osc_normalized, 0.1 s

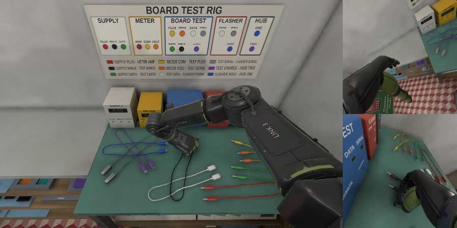R 490 -230 -4, 24 -20 -95, -63 -78 0, 10, tips 18 29 107, 17 64 108, 6 44 74, -10 40 66, -21 39 59. L 331 327 258, 0 0 -100, -100 0 0, 96, tips 15 12 123, 21 -106 124, 4 -106 125, -13 -107 122, -28 -104 102. Base. Head -19 42. Camera 99 -24 586, 70 -24 -67, -32 -95 0

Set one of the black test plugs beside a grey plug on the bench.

[0.000, 0.000, 0.000, 0.000, 0.000, 0.000, 0.70, 0.000, 0.000, 0.000, 0.000, 0.000, 0.000, 0.000, 0.000, 0.000, 0.000, 0.000, 0.000, 0.000, 0.000, 0.000, 0.000, 0.000, 0.000, 0.000, 0.000, 0.000, -1.00, 0.000, 0.000, 0.000, 0.000, 0.000, 0.000, 0.000, 0.000, 0.000, 0.000, 0.000, 0.000, 0.000, 0.000, 0.000, 0.000, 0.000, 0.000, 0.000, 0.000]
